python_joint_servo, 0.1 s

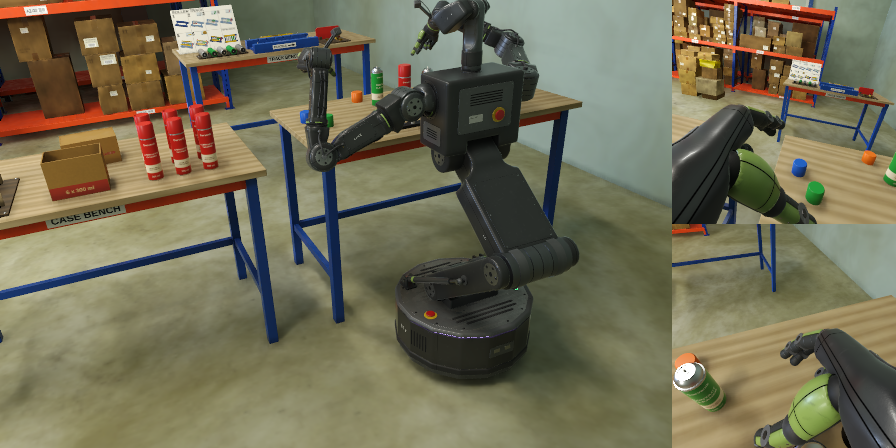R joints 103 32 -73 78 65 -84 93, 641 -143 1034, 26 47 -84, 79 -60 -9, 84, tips 15 -3 124, 24 96 125, 6 96 125, -10 40 66, -22 39 59. L joints -1 64 70 128 89 -84 60, 337 396 1093, 60 -56 -57, -80 -49 -36, 96, tips 15 12 123, 23 -106 124, 6 -106 125, -10 -40 66, -21 -39 59. Torso joints 245. Base. Camera -1461 1031 1472, 83 -30 -46, -37 -93 -6
right.servo_j([1.800, 0.552, -1.275, 1.361, 1.141, -1.472, 1.631])
right.gripper.move(0.084)
right.move_thumb(0.015, -0.003, 0.124)
right.move_index(0.024, 0.096, 0.125)
right.move_middle(0.006, 0.096, 0.125)
right.move_ring(-0.010, 0.040, 0.066)
right.move_little(-0.022, 0.039, 0.059)
left.servo_j([-0.019, 1.121, 1.214, 2.236, 1.551, -1.474, 1.054])
left.gripper.move(0.096)
left.move_thumb(0.015, 0.012, 0.123)
left.move_index(0.023, -0.106, 0.124)
left.move_middle(0.006, -0.106, 0.125)
left.move_ring(-0.010, -0.040, 0.066)
left.move_little(-0.021, -0.039, 0.059)
torso.move(0.245)
base.move(0.000, 0.000, 0.000)

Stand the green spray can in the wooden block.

right.servo_j([1.833, 0.388, -1.311, 1.067, 1.185, -1.359, 1.388])
right.gripper.move(0.085)
right.move_thumb(0.016, -0.004, 0.125)
right.move_index(0.024, 0.097, 0.125)
right.move_ring(-0.010, 0.041, 0.065)
left.servo_j([-0.018, 1.126, 1.213, 2.232, 1.554, -1.473, 1.055])
torso.move(0.243)
